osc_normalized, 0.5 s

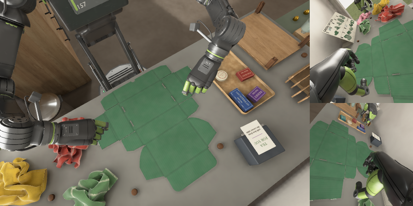R 507 -233 182, 0 10 -99, 37 93 9, 29, tips 16 16 107, 16 78 107, 6 44 74, -10 40 66, -22 39 60. L 552 142 181, 2 -10 -100, -34 94 -10, 29, tips 16 -16 107, 16 -77 108, 6 -44 74, -10 -40 66, -21 -39 60. Base. Camera 749 -104 741, -36 16 -92, 53 84 -6

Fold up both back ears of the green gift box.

[0.323, 0.310, -0.556, 0.023, -0.030, 0.488, 0.39, 0.000, 0.000, 0.000, 0.000, 0.000, 0.000, 0.000, 0.000, 0.000, 0.000, 0.000, 0.000, 0.000, 0.000, 0.000, 0.089, 0.249, -0.575, -0.036, -0.020, -0.431, 0.39, 0.000, 0.000, 0.000, 0.000, 0.000, 0.000, 0.000, 0.000, 0.000, 0.000, 0.000, 0.000, 0.000, 0.000, 0.000, 0.000, 0.000, 0.000]
